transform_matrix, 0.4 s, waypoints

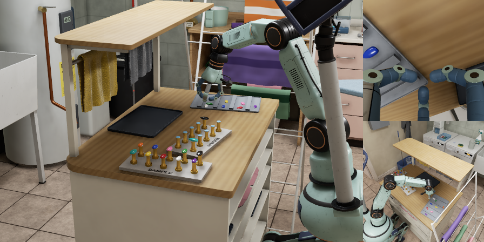R 485 -267 900, 25 5 -97, 79 56 23, 23, tips 0 -20 132, 17 10 132, -17 10 133. Base. Camera -60 1735 1600, 29 -89 -36, -95 -31 0
matrix: -0.557 0.793 0.249 0.485 0.825 0.564 0.049 -0.267 -0.101 0.233 -0.967 0.900; gripper: 0.023; thumb: 0.000 -0.020 0.132; index: 0.017 0.010 0.132; middle: -0.017 0.010 0.133
base: 0.000 0.000 0.000

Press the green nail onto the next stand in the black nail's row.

matrix: -0.858 0.406 0.313 0.496 0.440 0.897 0.044 -0.326 -0.263 0.175 -0.949 0.889; gripper: 0.024; thumb: 0.000 -0.019 0.133
base: -0.001 0.000 0.000
